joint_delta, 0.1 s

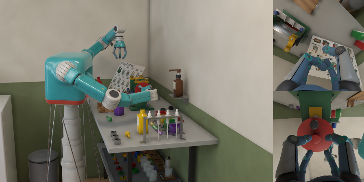R joints 57 22 -47 63 137 -65 -130, 492 43 151, -26 96 -9, -69 -12 71, 46, tips 0 -30 123, 30 0 123, 0 29 123, -30 0 123. L joints 83 91 -40 120 -56 113 -116, 309 348 345, -1 0 -100, -100 -9 1, 33, tips 0 22 123, -15 0 95, 0 -24 123, -29 0 123. Torso joints 460. Base. Camera 512 -2303 646, -3 98 -21, 100 3 0

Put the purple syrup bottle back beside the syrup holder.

R560607414675417583683502t500500500i501500500m500502500r499500500 L498501500501500499499499t500500500i500500500m500500500r500500500 B500500500
